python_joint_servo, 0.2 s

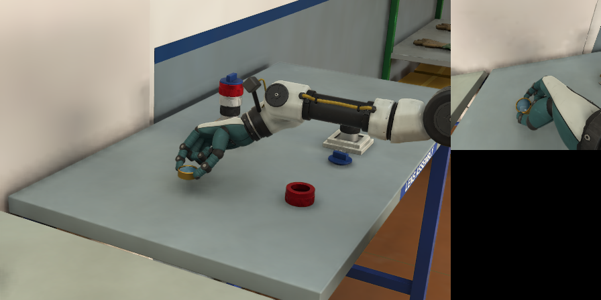R joints 45 -11 48 21 -40 26, 711 -2 43, 19 72 -67, 97 -25 0, 19, tips 15 23 124, 15 71 125, 6 44 67, -10 40 60, -21 40 54. Torso joints 386. Base. Camera 53 1069 575, 44 -82 -36, -87 -49 4
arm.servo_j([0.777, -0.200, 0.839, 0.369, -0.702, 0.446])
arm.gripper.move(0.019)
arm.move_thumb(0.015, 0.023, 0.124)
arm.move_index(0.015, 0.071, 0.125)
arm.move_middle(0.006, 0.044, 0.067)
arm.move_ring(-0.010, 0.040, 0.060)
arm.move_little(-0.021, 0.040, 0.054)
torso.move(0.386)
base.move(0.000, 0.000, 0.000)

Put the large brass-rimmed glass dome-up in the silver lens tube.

arm.servo_j([0.643, -0.186, 1.116, 0.239, -0.805, 0.607])
arm.gripper.move(0.005)
arm.move_thumb(0.016, 0.037, 0.121)
arm.move_index(0.017, 0.058, 0.122)
arm.move_middle(0.006, 0.044, 0.064)
arm.move_ring(-0.010, 0.040, 0.058)
arm.move_little(-0.021, 0.041, 0.052)
